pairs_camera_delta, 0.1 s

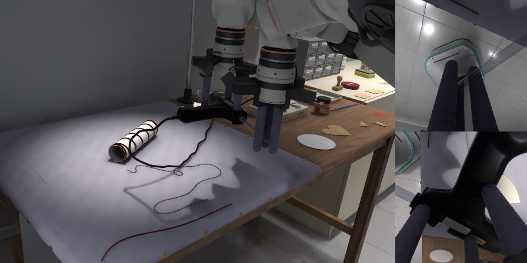R 57 -47 898, -8 92 38, -98 1 -21, 68. L 130 27 753, -7 93 35, 19 -34 92, 18. Camera 475, 8 -92 -38

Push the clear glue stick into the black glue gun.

R: position x=+0 y=-1 z=-1 rotation rx=+0.0 ry=-0.1 rz=+0.1 grip=-9 | L: position x=-8 y=-10 z=+20 rotation rx=+0.3 ry=+0.0 rz=+0.2 grip=-18
